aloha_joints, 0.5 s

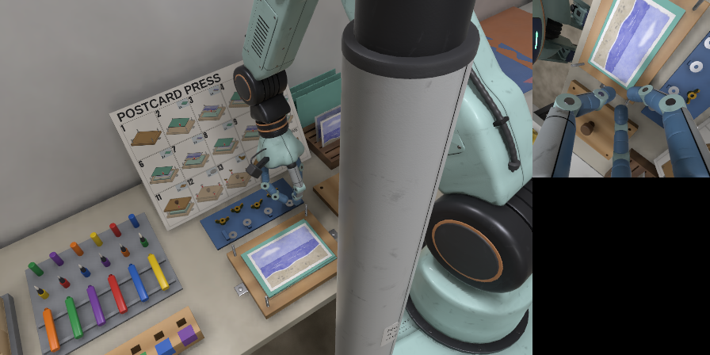R joints -14 33 119 3 46 6, 323 98 912, -35 -3 -93, 93 10 -36, 17, tips 0 -17 147, 14 8 147, -15 8 147. Torso joints 319. Base. Camera -150 318 1559, 63 -22 -75, -42 -90 -8
[-0.249, 0.568, 2.069, 0.053, 0.794, 0.106, 0.12, 0.000, -0.017, 0.147, 0.014, 0.008, 0.147, -0.015, 0.008, 0.147, 0.319, 0.000, 0.000, 0.000]

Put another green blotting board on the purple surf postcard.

[0.010, 0.494, 2.055, -0.031, 0.730, -0.092, 0.12, 0.000, -0.017, 0.147, 0.015, 0.009, 0.147, -0.015, 0.008, 0.147, 0.319, 0.000, 0.000, 0.000]
